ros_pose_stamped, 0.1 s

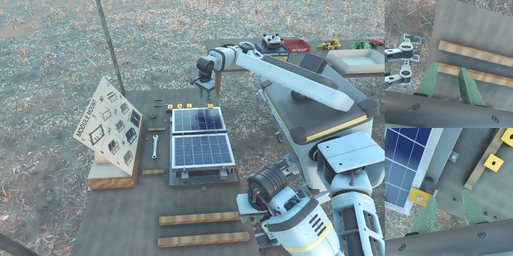R 419 -406 946, -1 -1 -100, 63 -78 0, 42. L 365 331 989, 1 0 -100, 100 1 1, 34. Base. Camera 568 590 1643, -6 -73 -69, -100 8 0
right_pose: {position: {x: 0.4195, y: -0.4062, z: 0.9455}, orientation: {x: 0.942, y: 0.334, z: -0.006, w: 0.003}}
right_gripper: {position: 0.0422}
left_pose: {position: {x: 0.3647, y: 0.3312, z: 0.9886}, orientation: {x: 0.705, y: 0.709, z: 0.003, w: 0.006}}
left_gripper: {position: 0.0339}
base: {forward: 0.0000, left: 0.0000, turn_left: 0.000}

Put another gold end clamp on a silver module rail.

right_pose: {position: {x: 0.4248, y: -0.4120, z: 0.9415}, orientation: {x: 0.967, y: 0.255, z: -0.006, w: 0.003}}
left_pose: {position: {x: 0.3647, y: 0.3311, z: 0.9885}, orientation: {x: 0.704, y: 0.710, z: 0.003, w: 0.005}}
base: {forward: -0.0002, left: 0.0000, turn_left: 0.000}
